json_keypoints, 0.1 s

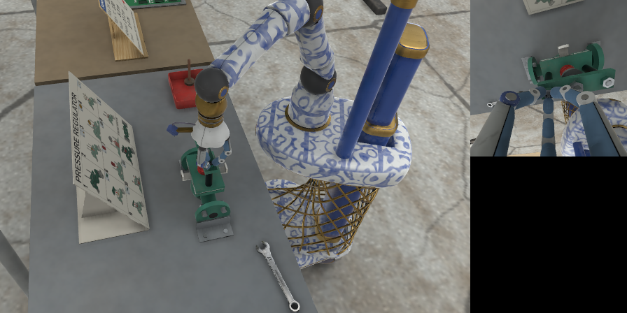R 334 399 224, 0 1 -100, -31 -95 -1, 11, tips 0 -14 146, 11 6 144, -12 7 146. Base. Camera 221 1095 1063, 4 -65 -76, -99 -14 7
{"arm": {"points": [334.1, 398.3, 344.1, 338.3, 413.9, 224.2, 329.0, 384.8, 224.0], "thumb": [0.0, -13.6, 145.9], "index": [10.8, 6.0, 144.3], "middle": [-12.2, 6.6, 146.1]}, "base": [0.0, 0.0, 0.000]}

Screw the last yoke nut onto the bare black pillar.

{"arm": {"points": [334.3, 398.3, 342.7, 336.8, 408.7, 222.8, 330.8, 389.6, 222.7], "thumb": [0.0, -9.1, 144.1], "index": [9.8, 4.2, 144.4], "middle": [-8.4, 3.6, 143.2]}, "base": [0.1, 0.0, 0.000]}
